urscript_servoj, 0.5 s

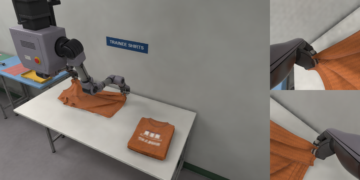R joints 13 1 71 1 -51 0, 535 -279 884, -9 0 -100, 100 0 -9, 2, tips 16 43 122, 22 60 126, 5 59 125, -11 54 122, -30 54 109. L joints 13 6 69 7 -51 -3, 536 319 884, -9 0 -100, -100 0 9, 1, tips 16 -43 122, 22 -60 125, 5 -58 125, -11 -55 122, -30 -54 109. Torso joints 660. Base. Camera -782 -1059 1900, 76 38 -53, 46 -89 2
servoj([0.2191, 0.0177, 1.2360, 0.0203, -0.8949, -0.0037]) # right
rq_move(251) # right
set_thumb([0.016, 0.043, 0.122]) # right
set_index([0.022, 0.060, 0.126]) # right
set_middle([0.005, 0.059, 0.125]) # right
set_ring([-0.011, 0.054, 0.122]) # right
set_little([-0.030, 0.054, 0.109]) # right
servoj([0.2344, 0.1022, 1.2129, 0.1288, -0.8909, -0.0512]) # left
rq_move(252) # left
set_thumb([0.016, -0.043, 0.122]) # left
set_index([0.022, -0.060, 0.125]) # left
set_middle([0.005, -0.058, 0.125]) # left
set_ring([-0.011, -0.055, 0.122]) # left
set_little([-0.030, -0.054, 0.109]) # left
set_torso([0.660])
set_base([0.000, 0.000, 0.0000])

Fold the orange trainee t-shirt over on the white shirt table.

servoj([0.3729, 0.0142, 0.8349, 0.0243, -0.5790, -0.0154]) # right
rq_move(255) # right
set_thumb([0.019, 0.066, 0.111]) # right
set_index([0.021, 0.042, 0.118]) # right
set_middle([0.005, 0.050, 0.121]) # right
set_ring([-0.011, 0.053, 0.121]) # right
servoj([0.3961, 0.0848, 0.8021, 0.1539, -0.5693, -0.1122]) # left
rq_move(255) # left
set_thumb([0.019, -0.067, 0.110]) # left
set_index([0.021, -0.042, 0.118]) # left
set_middle([0.005, -0.052, 0.122]) # left
set_ring([-0.012, -0.053, 0.122]) # left
set_little([-0.030, -0.055, 0.109]) # left
set_base([0.000, 0.000, 0.0001])
